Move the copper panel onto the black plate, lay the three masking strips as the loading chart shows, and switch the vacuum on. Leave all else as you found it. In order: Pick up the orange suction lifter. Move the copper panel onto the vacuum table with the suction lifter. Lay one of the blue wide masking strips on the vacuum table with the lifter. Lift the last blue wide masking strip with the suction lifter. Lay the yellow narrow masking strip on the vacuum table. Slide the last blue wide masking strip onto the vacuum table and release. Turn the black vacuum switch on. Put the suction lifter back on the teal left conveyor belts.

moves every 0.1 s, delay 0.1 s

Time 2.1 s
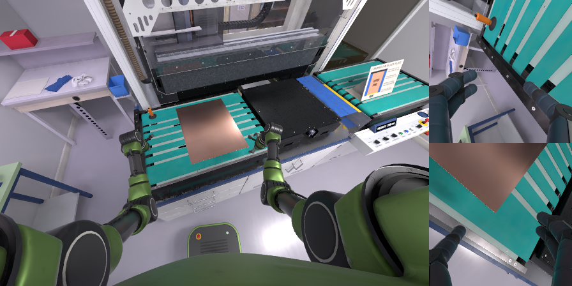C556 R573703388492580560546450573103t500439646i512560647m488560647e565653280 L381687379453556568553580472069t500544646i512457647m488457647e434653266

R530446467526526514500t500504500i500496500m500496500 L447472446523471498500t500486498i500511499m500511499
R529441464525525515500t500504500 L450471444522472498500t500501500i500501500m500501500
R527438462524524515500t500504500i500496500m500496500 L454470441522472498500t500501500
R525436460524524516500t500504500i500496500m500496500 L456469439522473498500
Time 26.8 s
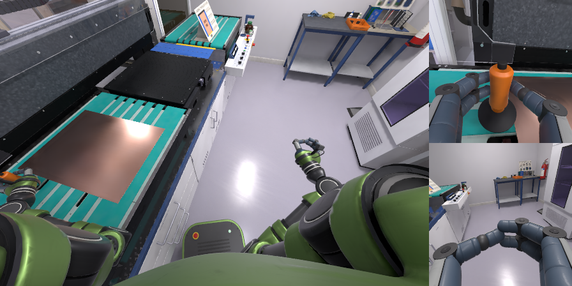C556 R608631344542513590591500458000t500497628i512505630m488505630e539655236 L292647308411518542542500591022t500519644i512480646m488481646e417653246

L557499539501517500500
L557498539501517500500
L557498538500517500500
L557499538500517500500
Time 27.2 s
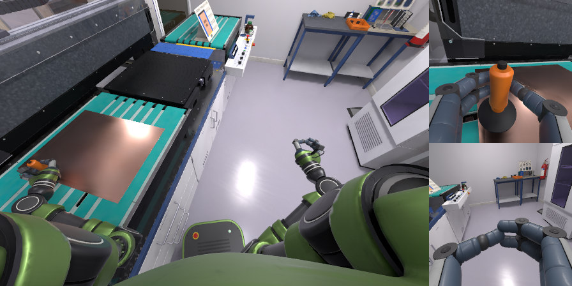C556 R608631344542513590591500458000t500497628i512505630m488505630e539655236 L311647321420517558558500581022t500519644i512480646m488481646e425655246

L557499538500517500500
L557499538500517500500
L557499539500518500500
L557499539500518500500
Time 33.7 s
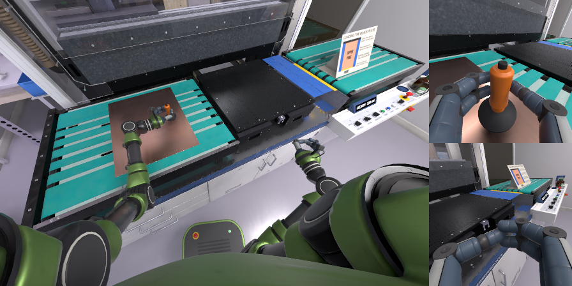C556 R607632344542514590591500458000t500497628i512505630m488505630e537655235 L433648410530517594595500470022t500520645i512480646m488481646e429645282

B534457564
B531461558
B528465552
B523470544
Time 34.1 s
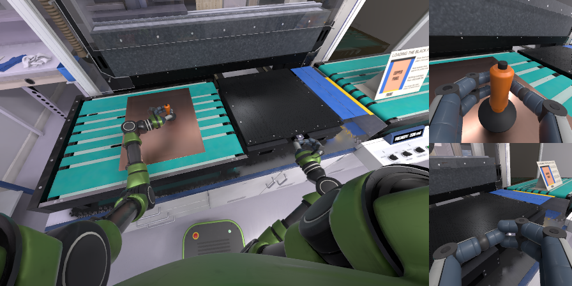C556 R607632344542514590591500458000t500497628i512505630m488505630e538655235 L433648409530517594595500470022t500520645i512480646m488481646e430645282

B519475537
B515481529
B511486521
B506491512
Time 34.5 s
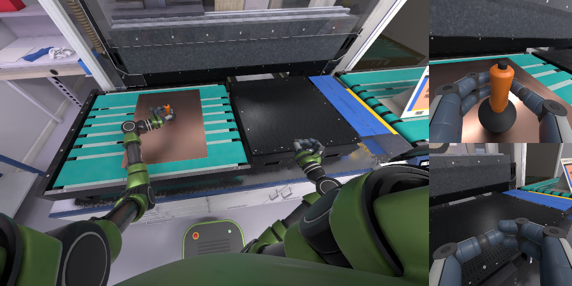C556 R607632344542514590591500458000t500497628i512505630m488505630e538655235 L433648409530517594595500470022t500520645i512480646m488481646e430645281

hold
hold
hold
hold
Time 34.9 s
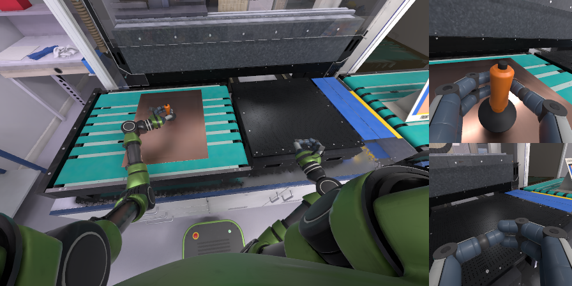C556 R608631344542513590591500458000t500497628i512505630m488505630e538655235 L433648410530517594595500470022t500520645i512480646m488481646e430645282

hold
hold
hold
hold
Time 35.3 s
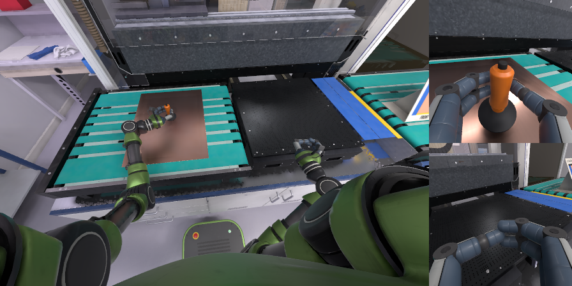C556 R608631344542513590591500458000t500497628i512505630m488505630e538655235 L433648410530517594595500470022t500520645i512480646m488481646e430645282

hold
hold
L500499499
Lt500473488
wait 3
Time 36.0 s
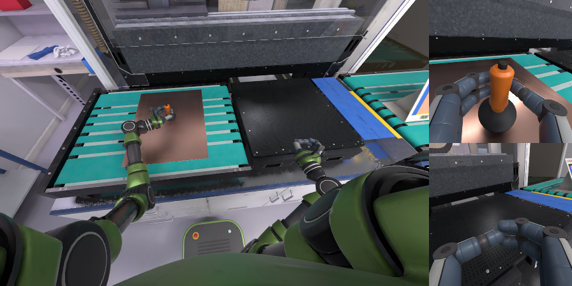C556 R608631344542513590591500458000t500497628i512505630m488505630e538655235 L433648410530517594595500470022t500520645i512480646m488481646e430645282

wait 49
Lt500474489m500526487
hold
hold
hold
hold
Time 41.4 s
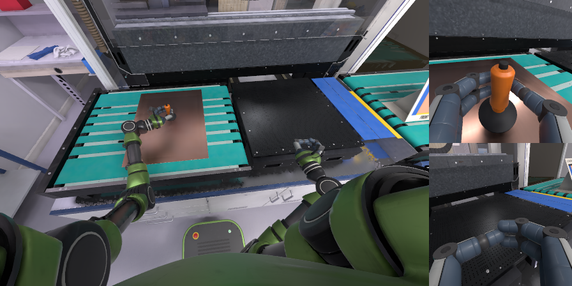C556 R608631344542513590591500458000t500497628i512505630m488505630e538655235 L433648410530517594595500470022t500521645i512481646m488482645e430645282

Lt500472487m500524488
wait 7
L500500499
L495504497500499500500
L490509496
L488513495
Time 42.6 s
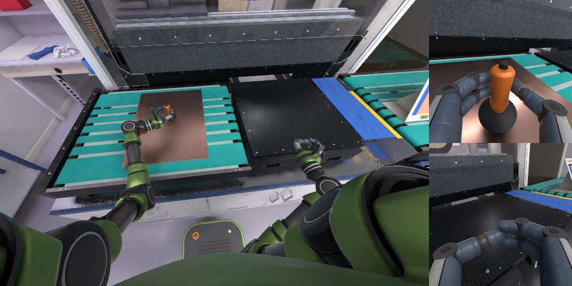C556 R608631344542513590591500458000t500497628i512505630m488505630e538655235 L432649409530517594595500470022t500521645i512481645m488482645e430645282

L489515496500499500500
L492515497
L495514498
L498512498
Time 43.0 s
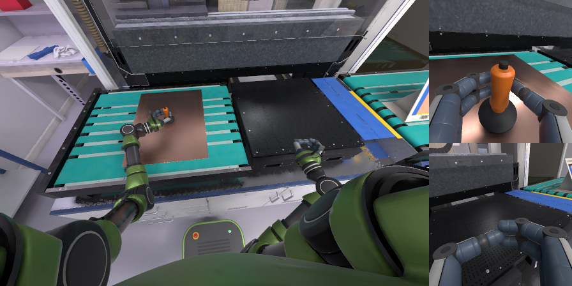C556 R608631344542513590591500458000t500497628i512505630m488505630e538655235 L429654408529517594596500471022t500521645i512481645m488482645e429645281

L500510499
L500507499
hold
hold
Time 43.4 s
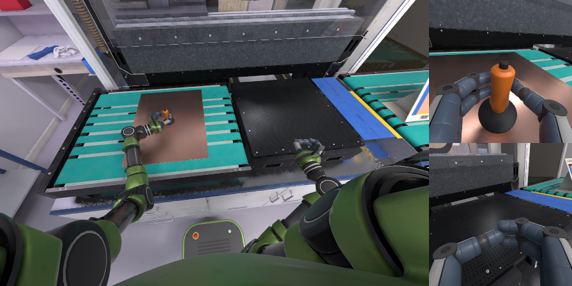C556 R608631344542513590591500458000t500497628i512505630m488505630e538655235 L428657409529517594596500471022t500521645i512481645m488482645e429645281

hold
hold
hold
hold
hold
hold
hold
Li500524490m500524490
hold
hold
hold
hold
hold
hold
hold
hold
hold
hold
hold
hold
hold
hold
hold
hold
hold
hold
Lt500471486m500523490
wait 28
L500500499
L500496499
L500490499
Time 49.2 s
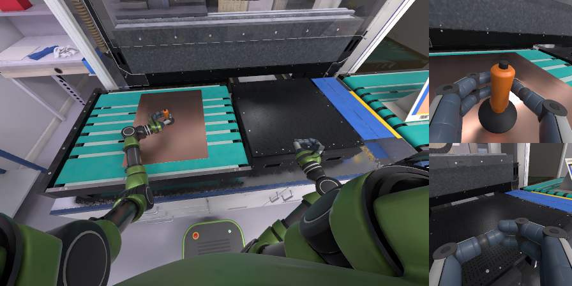C556 R607631344542513590591500458000t500497628i512505630m488505630e538655236 L428657409528517594596500471022t500521645i512481646m488482645e429645282

L501484499
L502476499
L504469498
L507470497
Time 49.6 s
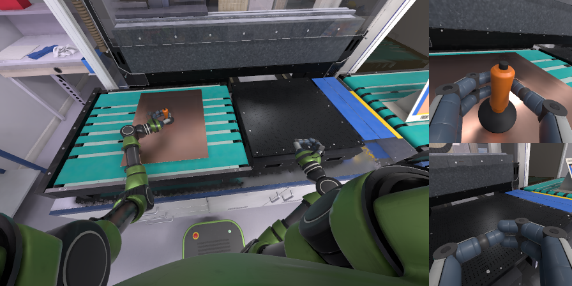C556 R608631344542514590591500458000t500497628i512505630m488505630e539655234 L429653408528518594596500471022t500521645i512481646m488482645e430646280

L509473497501501500500
L507481498
hold
hold
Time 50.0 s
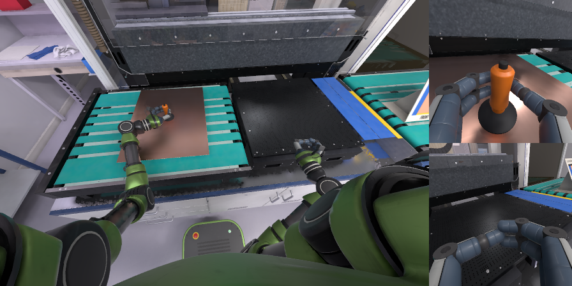C556 R608631344542513590591500458000t500497628i512505630m488505630e538655235 L431646408529518594596500470022t500521645i512481646m488482645e430646281

L501496498
hold
hold
L501497498
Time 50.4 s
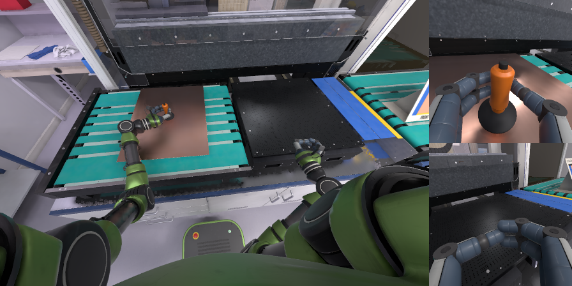C556 R608631344542513590591500458000t500497628i512505630m488505630e538655235 L431646408529518594595500470022t500521645i512481646m488482645e430646281

hold
L501497498
hold
hold
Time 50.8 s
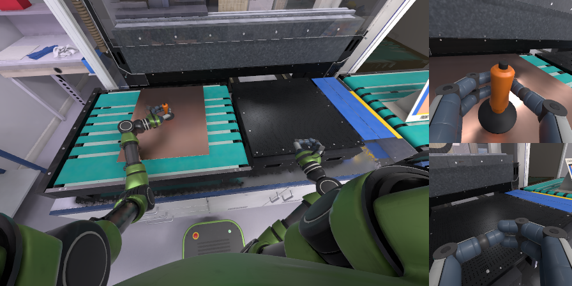C556 R608631344542513590591500458000t500497628i512505630m488505630e538655235 L431646408529518594595500470022t500521645i512481646m488482645e430646281

hold
hold
L501497498
hold
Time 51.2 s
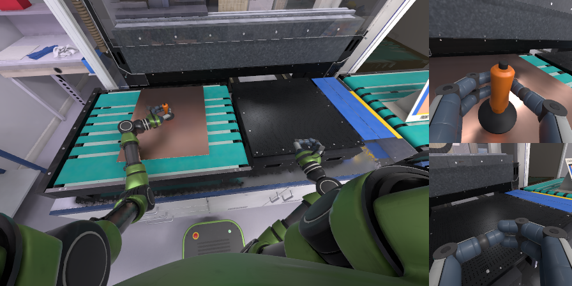C556 R608631344542513590591500458000t500497628i512505630m488505630e538655235 L431646408529518594595500470022t500521645i512481646m488482645e430646281

hold
hold
hold
hold
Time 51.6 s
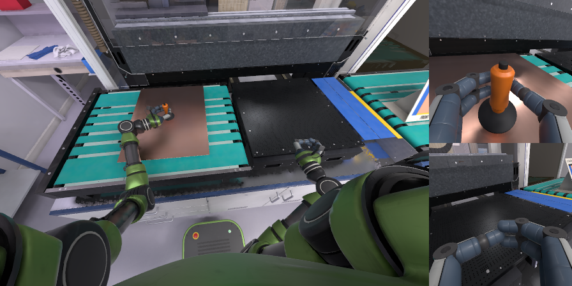C556 R608631344542513590591500458000t500497628i512505630m488505630e538655235 L431646408529518594595500470022t500521645i512481646m488482645e430646280

hold
hold
hold
hold
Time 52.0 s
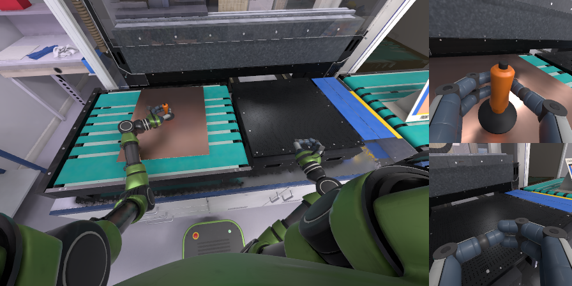C556 R608631344542513590591500458000t500497628i512505630m488505630e538655235 L431646408529518594595500470022t500521645i512481646m488482645e430646280

hold
Lt500470485i500524490m500523491
hold
hold
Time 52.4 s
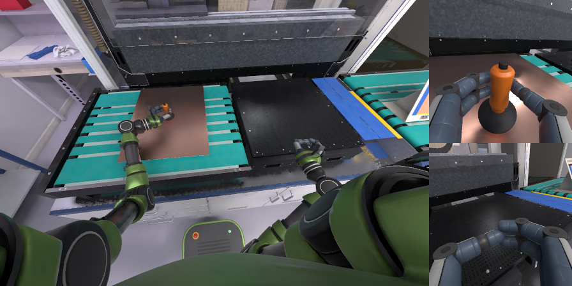C556 R608631344542513590591500458000t500497628i512505630m488505630e538655235 L431646408529518594595500470022t500520645i512481646m488481646e430646280

hold
hold
hold
hold
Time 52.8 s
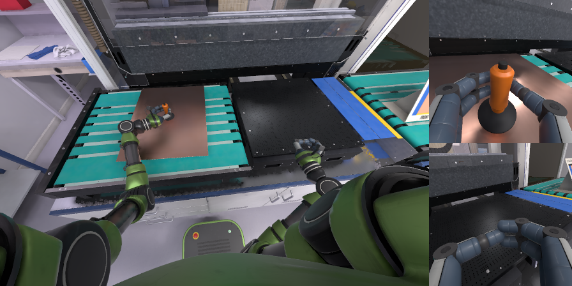C556 R608631344542513590591500458000t500497628i512505630m488505630e538655235 L431646408529518594595500470022t500520645i512480646m488481646e430646280

hold
hold
hold
hold
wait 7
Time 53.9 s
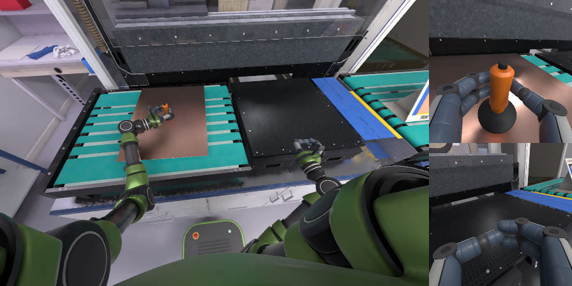C556 R608631344542513590591500458000t500497628i512505630m488505630e538655235 L431646408529518594595500470022t500520645i512480646m488481646e430646280

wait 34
B500499500
B500495500
B500490500
B500484500
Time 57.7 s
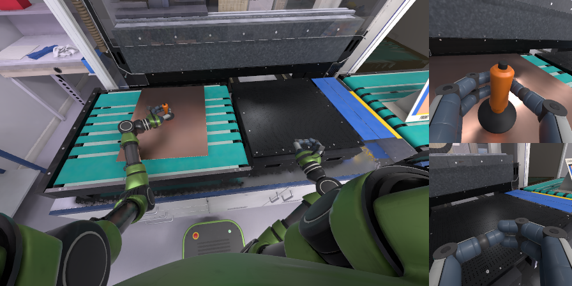C556 R608631344542513590591499458000t500497628i512505630m488505630e539655235 L432646408529518594595499470022t500520645i512480646m488481646e431646281

B501478500
B501472500
B501466500
B501461500
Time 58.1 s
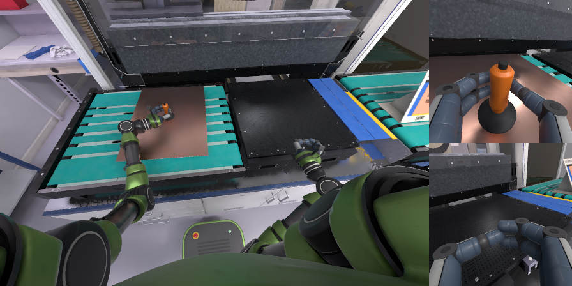C556 R608631344542513590591500458000t500497628i512505630m488505630e541655235 L432646408529518594595500470022t500520645i512480646m488481646e433646281

B501457500
B501453500
B501448500
B501444500
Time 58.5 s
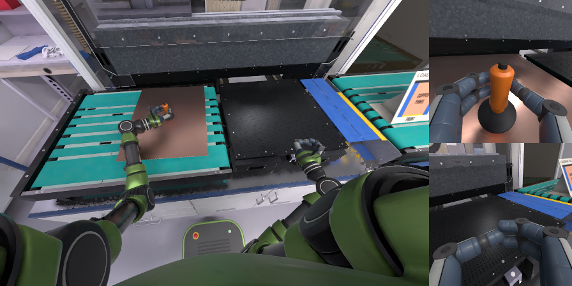C556 R608631344542513590591500458000t500497628i512505630m488505630e542655235 L432646408529518594595500470022t500520645i512480646m488481646e434646281

B501440500
B502437500
B502434500
B502432500
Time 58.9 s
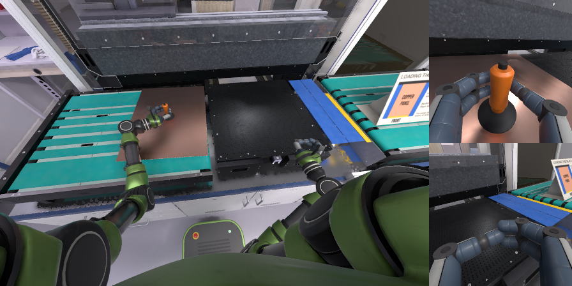C556 R608631344542513590591500458000t500497628i512505630m488505630e542655235 L432646408529518594595500470022t500520645i512480646m488481646e434646281

B502430500
B502429500
B501428500
B501427500
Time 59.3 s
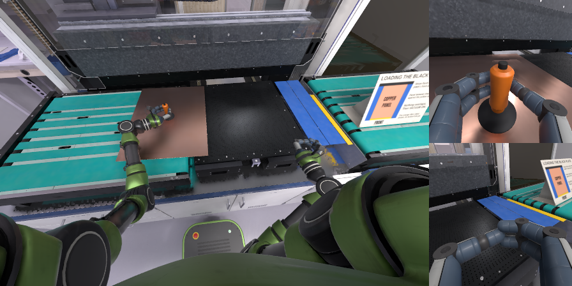C556 R608631344542513590591500458000t500497628i512505630m488505630e542655235 L431646408529518594595500470022t500520645i512480646m488481646e434646281

B502427500
B502427501
B502428501
B502429500
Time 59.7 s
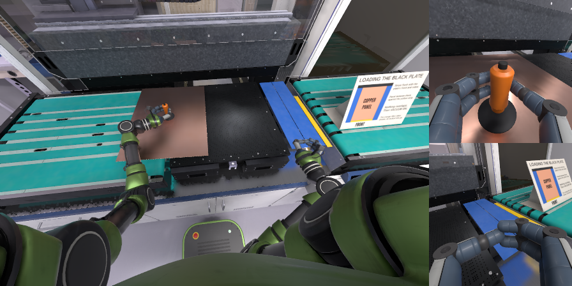C556 R608631344542513590591500458000t500497628i512505630m488505630e542655235 L431646408529518594595500470022t500520645i512480646m488481646e434646281

B502431500
B501434500
B501437500
L499497498501500500500 B501439500
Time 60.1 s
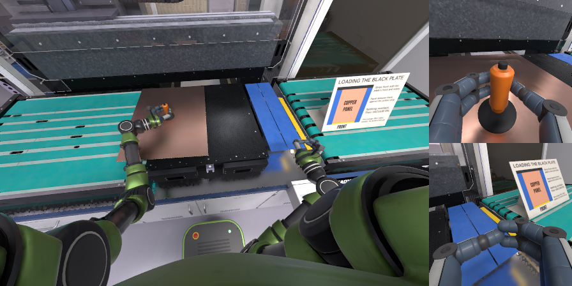C556 R607632344542514590591500458000t500497628i512505630m488505630e541655235 L431646408529518594595500470022t500520645i512480646m488481646e433646281

L499497498 B501442500
B501446500
B502451500
B502455500
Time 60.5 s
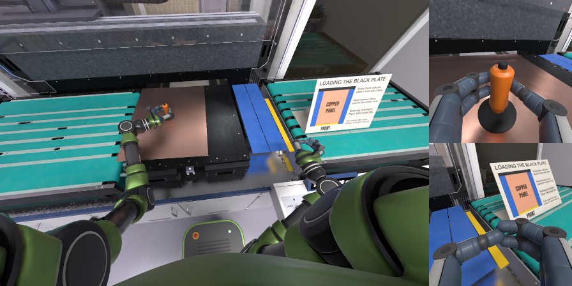C556 R607632344542514590591500458000t500497628i512505630m488505630e540655235 L431646408529517594595500470022t500520645i512480646m488481646e432646281

B501460500
B500465500
B501471500
B501476500
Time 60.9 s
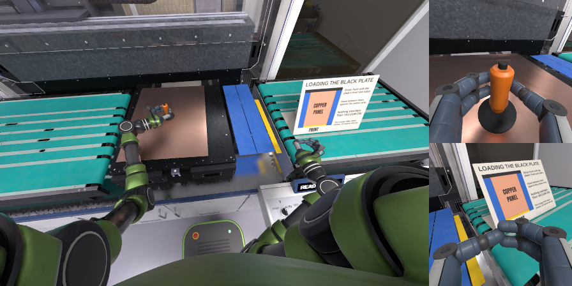C556 R607632344542514590591500458000t500497628i512505630m488505630e539655235 L431646408529517594596500470022t500520645i512480646m488481646e431646280

B500481500
B500487500
B500493500
hold
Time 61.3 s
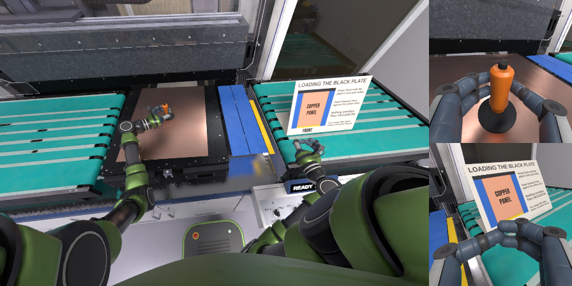C556 R607632344542514590591500458000t500497628i512505630m488505630e537655235 L431645408529517594596500470022t500520645i512480646m488481646e429646280

hold
hold
hold
hold
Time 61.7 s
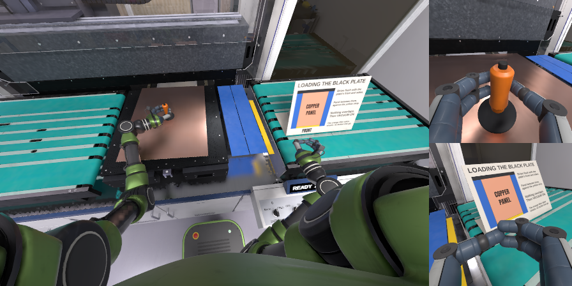C556 R608631344542513590591500458000t500497628i512505630m488505630e539655235 L431646408529517594595500470022t500520645i512480646m488481646e430646280

hold
hold
hold
L500497498
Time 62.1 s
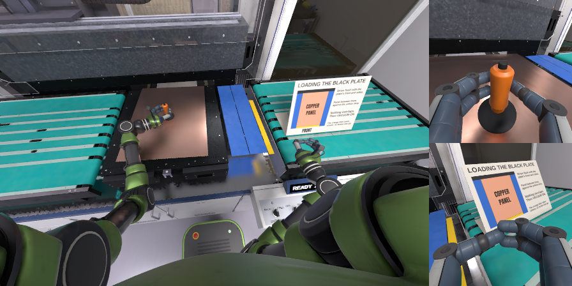C556 R608631344542513590591500458000t500497628i512505630m488505630e538655235 L431646408529517594595500470022t500520645i512480646m488481646e430646280

hold
hold
hold
hold
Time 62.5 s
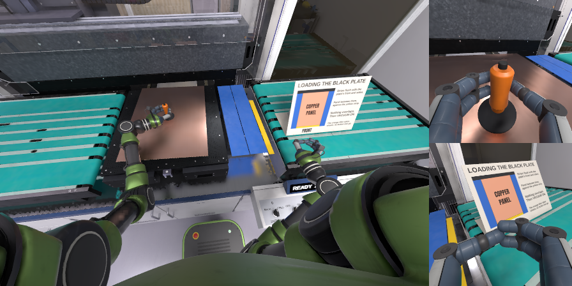C556 R608631344542513590591500458000t500497628i512505630m488505630e538655235 L431646408529517594595500470022t500520645i512480646m488481646e430646280

Lt500472486i500525489m500524490
hold
hold
hold
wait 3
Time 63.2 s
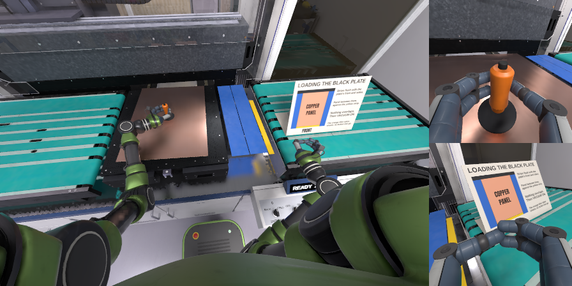C556 R608631344542513590591500458000t500497628i512505630m488505630e538655235 L431646408529517594595500470022t500520645i512480646m488481646e430646280

hold
hold
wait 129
R491497502500498500500
R481494507499495500500
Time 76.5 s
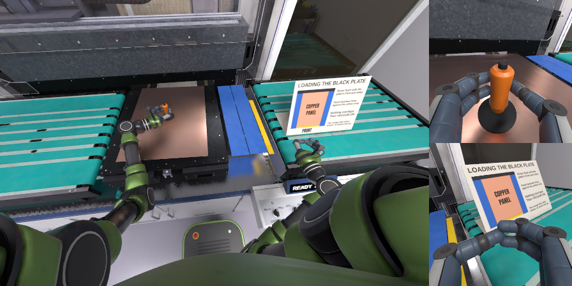C556 R608631344542513590591500458000t500497628i512505630m488505630e538655235 L431646408529517594595500470022t500520645i512480646m488481646e430646280

R467491513499492501500 L500498498
R456488517498489501500 L500499498
R447487520498487501500 L500500498
R442486522498486501500 L500501498
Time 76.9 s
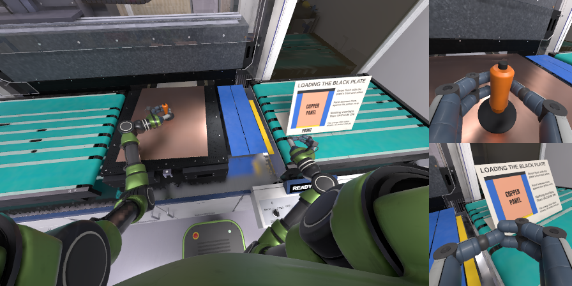C556 R596629349534515593594500466000t500497628i512505630m488505630e541655232 L431646408529517594595500470022t500520645i512480646m488481646e430646280

R439487523497485501500 L500502498500499500500
R438487524497485501500 L499502498
R438488524497484501500 L499503498
R437489524497484501500 L499503498501499500500
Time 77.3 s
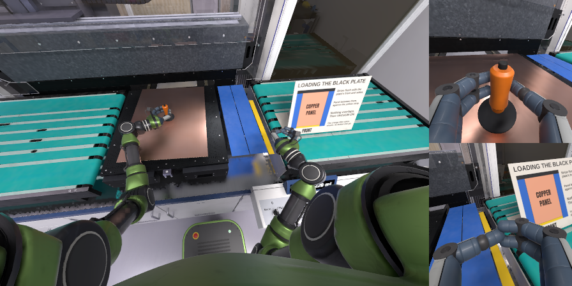C556 R576625357518519596598499481000t500497628i512505630m488505630e549656233 L431648408529518594596500471022t500520645i512480646m488481646e430646280

R437490523498484501500 L499504498
R436491523498485501500 L499503498501499500500
R436492523497485501500 L499503498
R436493522497485500500 L499503498500499500500
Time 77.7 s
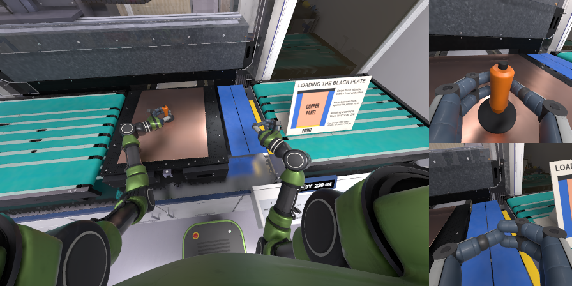C556 R554622365502521598600500498000t500497628i512505630m488505630e555658241 L430650407528517595596500472022t500520645i512480646m488481646e430646279

R436494522497485500500 L499503498500499500500
R436495522497485500500 L500503498
R436495521498485500500 L500502498
R436495521498485500500 L500501498501499500500
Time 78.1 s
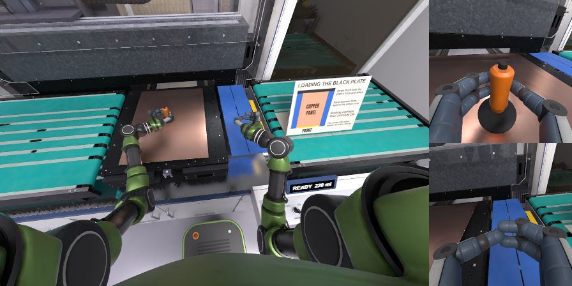C556 R533620373486525596599500514000t500497628i512505630m488505630e557658254 L430652407527517595596500473022t500520645i512480646m488481646e431647279

R435496520497485500500 L500500498
R435497520497485499500 L500500498
R435499519497486499500 L500499498
R435499519498486499500
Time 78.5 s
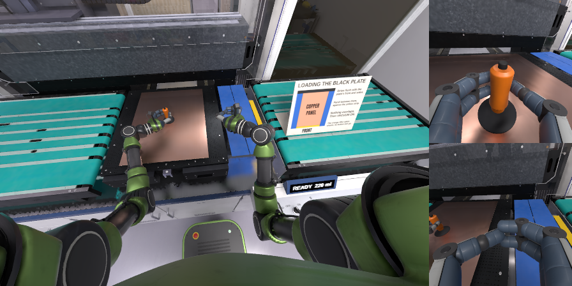C556 R511619380471528592595500530000t500497628i512505630m488505630e554656268 L430653407526517595596500474022t500520645i512480646m488481646e431647278

R435500518498486499500
R434500518498486499500
R434501517497486499500
R434502516497486499500
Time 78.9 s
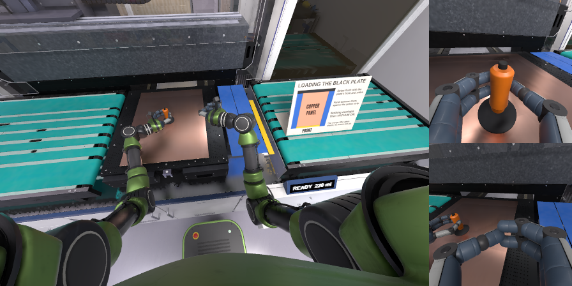C556 R489620386458531585590500544000t500497628i512505630m488505630e547652280 L430654407526517595596500474022t500520645i512480646m488481646e431647278

R434503515498485499500
R435504515498485499500
R435505514498486499500
R435505514498486499500
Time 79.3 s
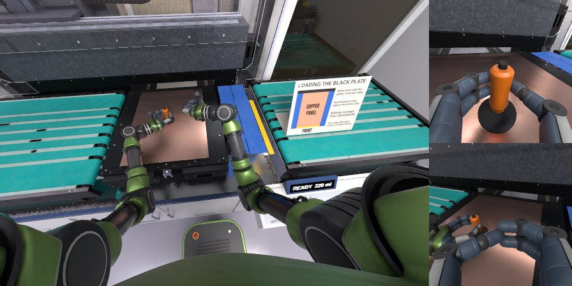C556 R466621391445534577581500558000t500497628i512505630m488505630e539646292 L430654407526517595596500474022t500520645i512480646m488481646e431647278

R438505512498487499500
R443505511498488499500
R454504508499490499500
R466503506499493499500
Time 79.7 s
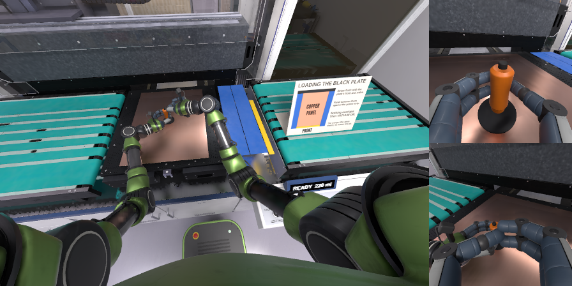C556 R445624396436536567572500569000t500497628i512505630m488505630e530638301 L430654407526517595596500474022t500520645i512480646m488481646e431647278

R481501502
R492499500500498500500
hold
hold
